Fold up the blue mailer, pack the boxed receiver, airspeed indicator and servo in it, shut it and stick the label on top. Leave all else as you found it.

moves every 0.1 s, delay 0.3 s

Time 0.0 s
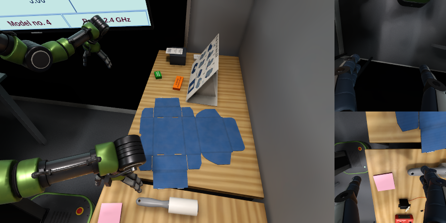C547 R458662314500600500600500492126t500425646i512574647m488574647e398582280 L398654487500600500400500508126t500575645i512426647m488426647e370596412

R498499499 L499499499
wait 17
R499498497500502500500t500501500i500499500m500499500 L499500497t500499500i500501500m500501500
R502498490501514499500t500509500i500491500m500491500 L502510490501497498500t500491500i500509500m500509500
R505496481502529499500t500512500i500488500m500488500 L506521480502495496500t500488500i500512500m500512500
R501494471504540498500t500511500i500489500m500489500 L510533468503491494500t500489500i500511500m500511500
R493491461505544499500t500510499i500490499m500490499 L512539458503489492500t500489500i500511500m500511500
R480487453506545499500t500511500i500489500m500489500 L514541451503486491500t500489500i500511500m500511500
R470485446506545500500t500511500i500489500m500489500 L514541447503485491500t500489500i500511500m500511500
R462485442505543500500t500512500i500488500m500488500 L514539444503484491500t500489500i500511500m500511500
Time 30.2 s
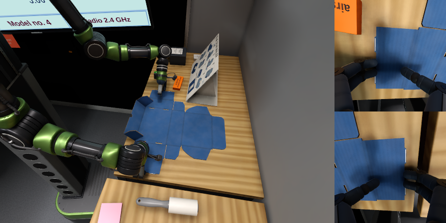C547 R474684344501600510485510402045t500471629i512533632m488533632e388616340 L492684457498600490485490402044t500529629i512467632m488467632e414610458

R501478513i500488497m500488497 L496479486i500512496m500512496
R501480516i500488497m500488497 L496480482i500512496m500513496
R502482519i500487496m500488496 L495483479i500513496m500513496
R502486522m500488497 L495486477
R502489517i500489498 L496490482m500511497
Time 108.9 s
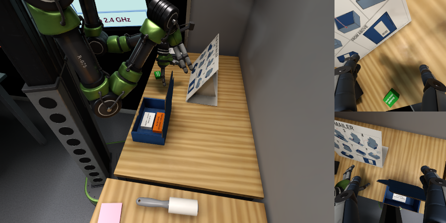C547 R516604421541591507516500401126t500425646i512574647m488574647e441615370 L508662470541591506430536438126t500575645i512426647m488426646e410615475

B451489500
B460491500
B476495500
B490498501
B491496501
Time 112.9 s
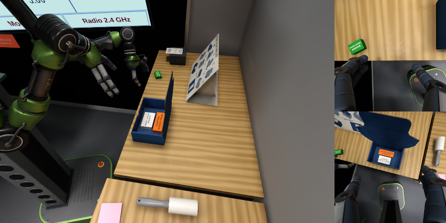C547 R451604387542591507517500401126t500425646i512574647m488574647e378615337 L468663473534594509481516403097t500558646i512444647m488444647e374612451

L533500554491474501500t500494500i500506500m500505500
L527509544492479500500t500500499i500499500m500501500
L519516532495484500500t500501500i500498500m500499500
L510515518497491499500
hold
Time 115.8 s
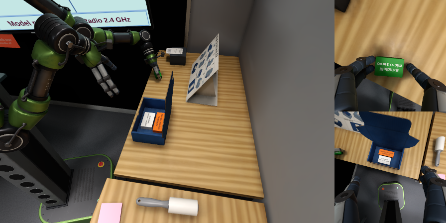C547 R451604387542591507517500401126t500425646i512574647m488574647e378615336 L486682502529596507524500403067t500544646i512461647m488459647e397598471

Lt500495500i500505500m500505500
Lt500500499i500501500m500505500
Lm500505500
Lt500496499i500503499m500502499
Lt500491499i500505499m500503499
Lt500488499i500507499m500505499
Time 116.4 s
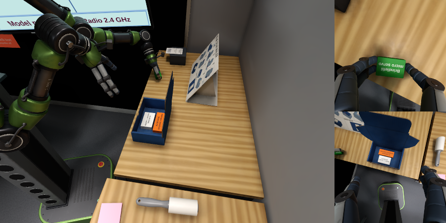C547 R451604387542591507517500401126t500425646i512574647m488574647e378615337 L486682502529596507524500403058t500540646i512465647m488464647e397598471

L499499499t500490499
Li500508499m500507499
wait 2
L499484497
L499469493
L498461476500502500500
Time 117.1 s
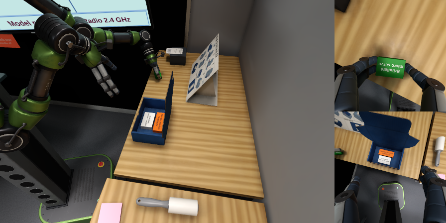C547 R451604387542591507517500401126t500425646i512574647m488574647e378615337 L486682502529596507524500403055t500537645i512466646m488465646e397598471

L496463458500505500500
L496471441499507500500
L496477433499508500500
L495481429499508500500
L495482429499508500500
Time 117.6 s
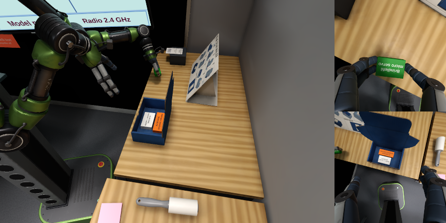C547 R451604387542591507517500401126t500425646i512574647m488574647e378615337 L485669491529596506520500402055t500537645i512466646m488465646e390604463

L494481429499508500500
L495479430499508500500
L494480430499508500500
L494482429499508500500
L493488428499508500500
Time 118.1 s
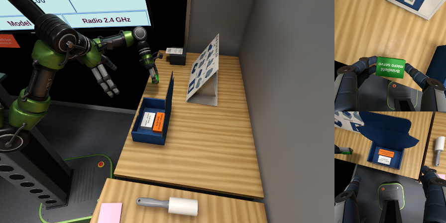C547 R451604387542591507517500401126t500425646i512574647m488574647e378615337 L483663465529596502511499401055t500537645i512466646m488465646e384609454

L493493427499509500500
L493496427500509500500
L493497428500509500500
L493497428500509500500
L492497430500509500500
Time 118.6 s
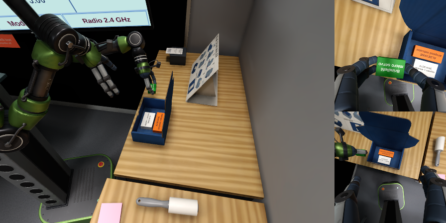C547 R451604387542591507517500401126t500425646i512574647m488574647e378615337 L480657436529596498499499400055t500537645i512466646m488465646e379611445

L493501438501508499500
L494505450501506499500
L496506469500504500500
L498504484
hold
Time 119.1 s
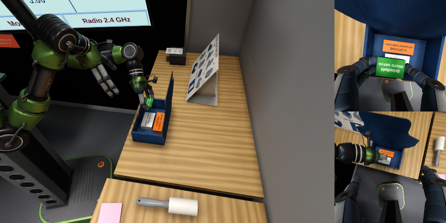C547 R451604387542591507517500401126t500425646i512574647m488574647e378615337 L478657409529596496487500401055t500537645i512466646m488465646e378611438

L499500499
hold
hold
hold
hold
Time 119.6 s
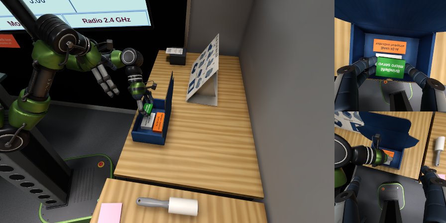C547 R451604387542591507517500401126t500425646i512574647m488574647e378615337 L477659403529596495485500401055t500537645i512466646m488465646e379611436

L499499501
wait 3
L495512501
L493524502
L492535502
L495538501
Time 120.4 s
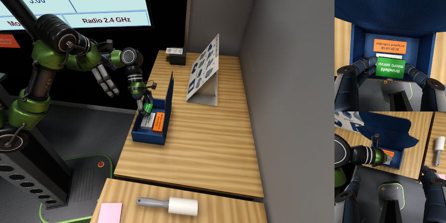C547 R451604387542591507517500401126t500425646i512574647m488574647e378615337 L477659403529596495485500401055t500537645i512466646m488465646e378611436

L497535501
L499529500
L499518500
hold
hold
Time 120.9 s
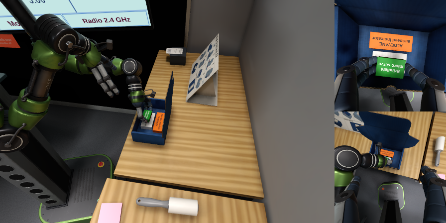C547 R451604387542591507517500401126t500425646i512574647m488574647e378615337 L475673404528596495485500401055t500537645i512466646m488465646e377612437

hold
hold
R509507492500496496500t500504500i500496500m500496500 Lt500494499i500506499m500505499
R521516483499492492500t500512500i500488500m500488500 Lt500498500i500502500m500502500
R533525473499487487500 Lt500501500i500499500m500499500
R540531467498484484500t500511499i500490499m500490499 L499497500t500502500i500498500m500498500
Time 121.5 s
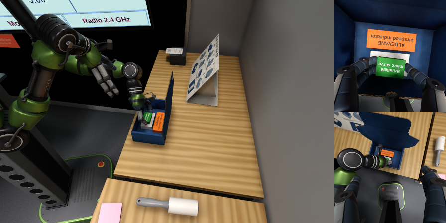C547 R451604387542590507517500402126t500425646i512574647m488574647e377615336 L475675404529596495485500401055t500537645i512466646m488465646e377612437

R544534463499482482500t500510499i500490499m500490499 L499484500t500503500i500496500m500496500
R547536462498481482500t500511500i500489500m500489500 L500468502500502499500t500504500i500496500m500495500
R548537461498481481500t500512500i500488500m500488500 L505455511500506495500t500505500i500494500m500495500
R547537461498481480500t500512500i500487500m500488500 L509451523499512490500t500503500
R547537461499481480500t500512500i500488500m500488500 L513458535498518485500
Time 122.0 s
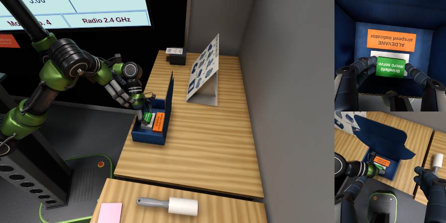C547 R464613377554583514533494406101t500441645i512558647m488558647e372616333 L475674404528596495484500401060t500540645i512463647m488463646e377612437

R545535462499481481500t500512500i500488500m500488500 L516468543498522482500
R541532465499483482500t500512500i500488500m500488500 L517476548498524480500
R535527470498486485500t500503500i500498500m500498500 L518479552498525480500
R523518480499491489500t500509498i500493499m500493499 L517478554497525479500
R511509490499495494500t500503500i500497500m500497500 L516476554497525479500
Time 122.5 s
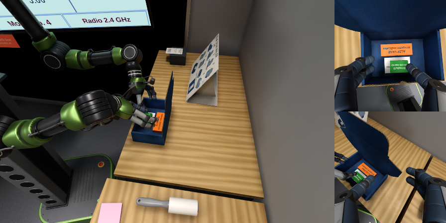C547 R486630360569566531556479420062t500460646i512539647m488539647e376615332 L480657415542589486465502406069t500544645i512458647m488458646e377612441

Rt500504500i500495500m500495500 L518474551497525479500
Rt500506500i500495500m500495500 L521474545498525479500
Rt500517495i500487497m500487497 L530473535498525480500
Rt500504500i500497500m500497500 L538473524498525481500
Rt500495502i500502501m500502501 L544474513499523485500
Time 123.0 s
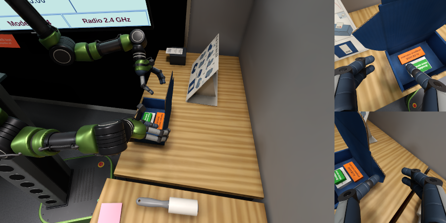C547 R493636353572558538561472426047t500468645i512532646m488532646e379615331 L489647435557573464436513424069t500544645i512458646m488458646e385609450

Rt500490503 L543476505499519489500
L530483500500512493500
L515490498
hold
hold
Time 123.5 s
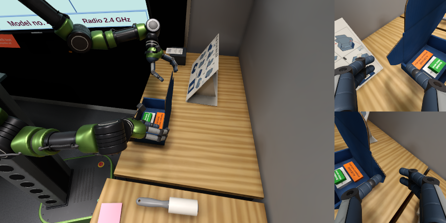C547 R493636354572558538561471426040t500471646i512528647m488529647e379615331 L503638442558560445421526445069t500544645i512458646m488458646e402599457

L499498500
hold
R501502502 L500502497t500491500i500508500m500508500
R501507508500499501500 L499507491t500488500i500512500m500512500
R502511513 L497511485t500496500i500503500m500503500
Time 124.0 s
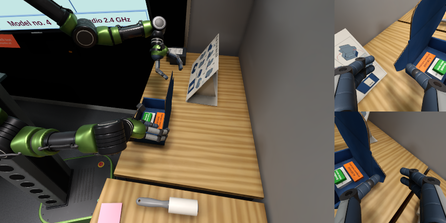C547 R493636353572558538561471426044t500469646i512529647m488530647e379615331 L507635442557558441419529449069t500544645i512458646m488458646e407595458

R502514516 L496514482t500496500i500503500m500503500
R501513516 L496514482t500497500i500503500m500503500
R501512514 L496512483t500497500i500503500m500503500
R500509511 L497509488t500494499i500505499m500505499
Lt500499500i500501500m500501500
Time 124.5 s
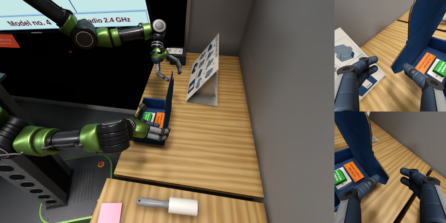C547 R494639357572558538562472427044t500469646i512529647m488530647e380615331 L507639438557558442419529449054t500536645i512465647m488465646e406596456

L498502497t500496500i500503500m500503500
Lt500500501i500501501m500501501
Lt500497500i500502500m500502500
Lt500501500i500501500m500500501
Rt500505500i500495500m500495500 Lt500496500i500504500m500504500
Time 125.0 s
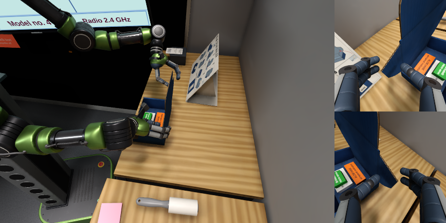C547 R495642361572558538562472427044t500469646i512529647m488530647e380615331 L506642434557558442419529449044t500530645i512469646m488470646e405597454

L499499500t500495500i500505500m500505500
Rt500505500i500495500m500495500 L499499501i500505500m500506500
Rt500505500i500495500m500494500 Lt500495500i500505500m500506500
Rt500505500i500495500m500495500 L499499501500499500500t500495500i500505500m500505500
R499499500t500506500i500495500m500494500 Lt500495500i500505500m500506500
Rt500505500i500495500m500494500 Lt500495500i500505500m500506500
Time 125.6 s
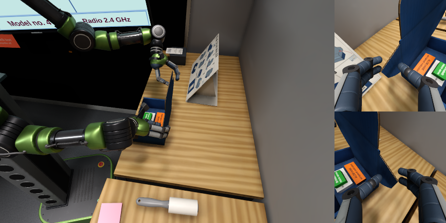C547 R495642361572558538562472427032t500475646i512524647m488524647e380615331 L506642434557558442419529449032t500524645i512476647m488476647e405597455

Rt500505500i500495500m500494500 Lt500495500i500505500m500506500
Rt500505500i500495500m500494500 Lt500495500i500505500m500506500
Rt500505500i500495500m500494500 Lt500495500i500505500m500506500
Rt500506500i500495500m500494500 L499499499t500495500i500505500m500506500
Rt500506500i500495500m500494500 Lt500495500i500505500m500506500
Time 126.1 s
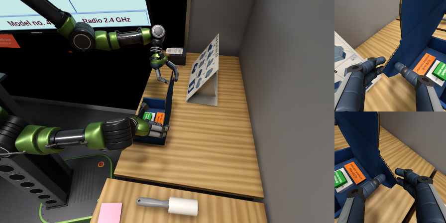C547 R495642361572558538562472427017t500482646i512517647m488516647e380615331 L506642434557558442419528448016t500517645i512483647m488484647e405597454

R499500501t500501500i500495500m500499500 Lt500501500i500505500m500501499
Ri500494500m500499499 Lt500501500i500505500
Rt500499499i500494500 Li500505500
R500499500i500494500 Li500505500
Rt500508498i500496498m500493498 Lt500499500i500501500m500501500
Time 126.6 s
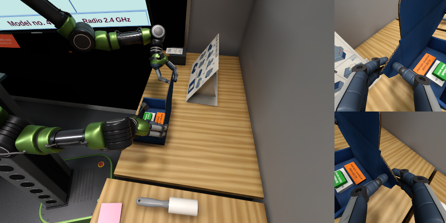C547 R495642361572558538562472427008t500487646i512510647m488513648e380615331 L506642434557558442419528448009t500514646i512490647m488487647e405597454

R499499500t500514495i500493496m500488496 Lt500493497i500504498m500506498
Rt500518492i500490494m500485494 Lt500486494i500508495m500511496
Lt500483492i500512494m500514494
Rt500516492i500488494
R494500500500502499500t500515493 L494501501500499499500t500486494
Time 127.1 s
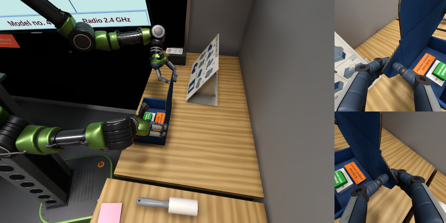C547 R495643361571558539562472427002t500489645i512506646m488510647e380615331 L506642434557558442419528448004t500512645i512493646m488488647e405597454

R484502502500504497500 L484503501500498498500
R475505506500507498500 L474505501499494498500
R468506510501510500500 L467506499498490501500
R468507512503514505500 L466507497498486506500
R474506514506517509500 L471506493497484511500
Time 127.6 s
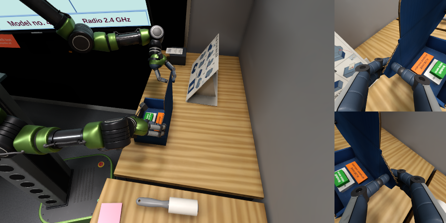C547 R493643362573557537560471426000t500490644i512505646m488509646e378615332 L504643434558557443420529448000t500510644i512495645m488490646e403599454

R481504515508518512500 L477504491496482514500
R488503515510519513500 L484503488494481515500
R491502515511519513500 L488502487493481516500
R494502514511520513500 L490502486492481515500t500490495i500512495
R495501514512520512500 L491502486492481515500
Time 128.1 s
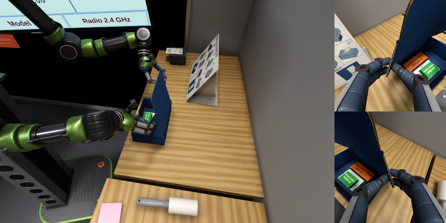C547 R483645366574562525546481413000t500492644i512505645m488509646e364615332 L493645433563562453430519431000t500508643i512495645m488491645e388607450

R496501514512520512500 L492501486492480514500
R498501515512520511500 L493501485491480514500
R500501515513520510500 L495501483491480513500
R501501516513520510500 L496501483490480513500i500513494m500508497
R501501516513520509500 L497501483490480513500i500512495m500507497
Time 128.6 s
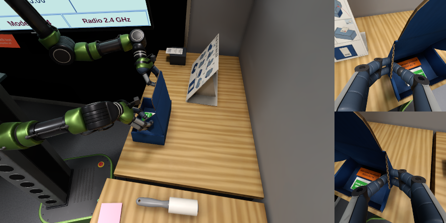C547 R481646371569571515521501402000t500492644i512506645m488507646e361615331 L490645429561571464450499414000t500508644i512494645m488493645e381610447

R501501514511517508500t500513494i500489496m500491496 L497501485492483511500
R501501510
L498502492
L498502494
L498502495499501501500
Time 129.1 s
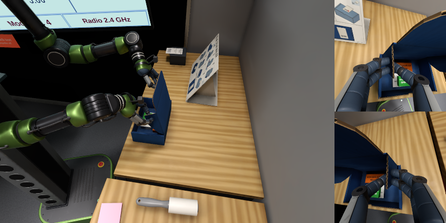C547 R481645376564576509492518402000t500491644i512508645m488506645e362615330 L489645425558577472477482404000t500509644i512492645m488494645e376612445

L498502496499501501500
Li500513496m500505498
R498503502500499500500 L496504496500501500500
R492510503498498495500 L490510497500502495500
R485517505496496489500 L483518498500503488500i500514495
R478525506494495484500 L477525499501504483500
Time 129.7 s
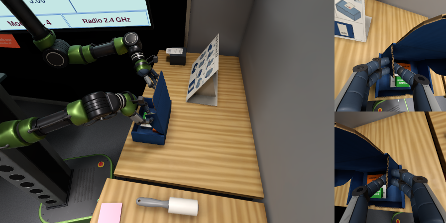C547 R482645376564577509489520403000t500491644i512508645m488506645e362615330 L489645424558577473480480404000t500509644i512491645m488494645e375612444

R476529506493494482500 L474530499501504480500
R478534505491496480500 L476534500502503479500
R481536504491499480500m500493497 L480536501504502478500
R485535502491500482500 L484535501505501480500
R488530501492501485500i500483494 L487531500505500483500
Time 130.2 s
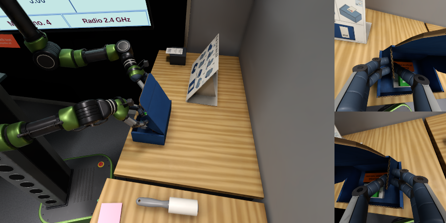C547 R474653378578562506497513401000t500492644i512510646m488506645e351613324 L481653425573562471474486404000t500509644i512491645m488494645e361615443

R492521500494501490500 L491521499503500489500i500517493m500504498
Ri500481492 L494512499502500494500i500518492
R498505501 L497505498
R499502502499499500500
hold
